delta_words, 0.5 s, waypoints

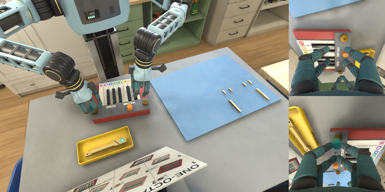R -220 528 370, 20 98 4, -18 0 98, 15, tips 19 -15 131, 19 16 131, -19 5 129, -19 -5 129. L -48 509 433, -20 98 -5, 19 -2 -98, 34, tips 18 25 131, 19 -25 131, -19 -25 131, -19 25 131. Base. Camera 630, -4 79 62, 100 5 0

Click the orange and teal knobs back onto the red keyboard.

R right 67 down 8 away 6 tipaway 0 close 15t500513495i500476488m500485492r500516492 L right 77 up 19 away 64 tipaway 1 open 1i500500500m500500499r500500500 B500500500
